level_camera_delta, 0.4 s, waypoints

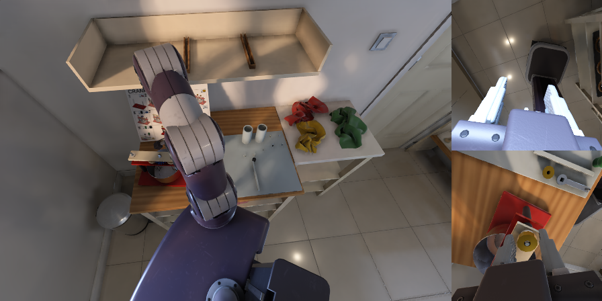R -173 709 419, 1 100 0, 58 -1 -82, 37. L -393 608 -171, 0 100 0, 40 0 92, 60. Base. Head -67 58. Camera 901, 0 85 53, 100 0 0

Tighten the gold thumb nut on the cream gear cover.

R501500500500463500500 L500500500 B500500500 E501500
